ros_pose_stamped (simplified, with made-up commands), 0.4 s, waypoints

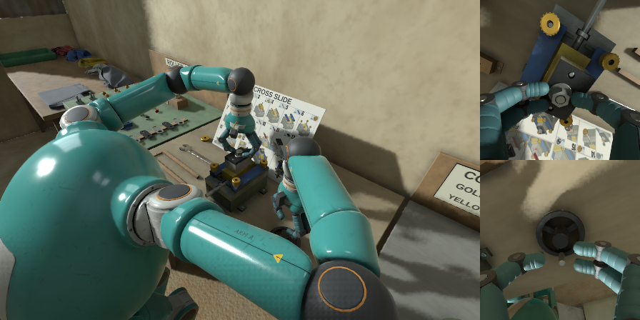R 326 -349 929, 0 0 -100, -32 -95 0, 32, tips 0 -26 129, 12 24 131, -12 24 131. L 402 -100 995, -1 0 -100, -44 90 0, 25, tips 0 22 129, 12 -21 131, -12 -21 131. Base. Camera -59 -533 1453, 58 54 -61, 69 -72 2
right_pose: {position: {x: 0.3262, y: -0.3489, z: 0.9287}, orientation: {x: -0.987, y: 0.160, z: 0.000, w: 0.001}}
right_gripper: {position: 0.0321}
right_thumb: {thumb_x: 0.0000, thumb_y: -0.0255, thumb_z: 0.1293}
right_index: {index_x: 0.0115, index_y: 0.0236, index_z: 0.1311}
right_middle: {middle_x: -0.0115, middle_y: 0.0236, middle_z: 0.1305}
left_pose: {position: {x: 0.4023, y: -0.1002, z: 0.9945}, orientation: {x: 0.224, y: -0.975, z: 0.000, w: 0.006}}
left_gripper: {position: 0.0251}
left_thumb: {thumb_x: 0.0000, thumb_y: 0.0216, thumb_z: 0.1291}
left_index: {index_x: 0.0115, index_y: -0.0205, index_z: 0.1306}
left_middle: {middle_x: -0.0115, middle_y: -0.0207, middle_z: 0.1307}
base: {forward: 0.0000, left: 0.0000, turn_left: 0.000}

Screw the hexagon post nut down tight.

right_pose: {position: {x: 0.3260, y: -0.3487, z: 0.9290}, orientation: {x: -0.987, y: 0.160, z: 0.000, w: 0.001}}
right_index: {index_x: 0.0115, index_y: 0.0237, index_z: 0.1310}
right_middle: {middle_x: -0.0115, middle_y: 0.0233, middle_z: 0.1304}
left_pose: {position: {x: 0.4003, y: -0.1009, z: 0.9935}, orientation: {x: 0.595, y: -0.803, z: -0.005, w: 0.005}}
left_gripper: {position: 0.0254}
left_thumb: {thumb_x: 0.0000, thumb_y: 0.0215, thumb_z: 0.1292}
left_index: {index_x: 0.0115, index_y: -0.0211, index_z: 0.1305}
left_middle: {middle_x: -0.0115, middle_y: -0.0208, middle_z: 0.1306}
base: {forward: -0.0001, left: -0.0002, turn_left: 0.000}
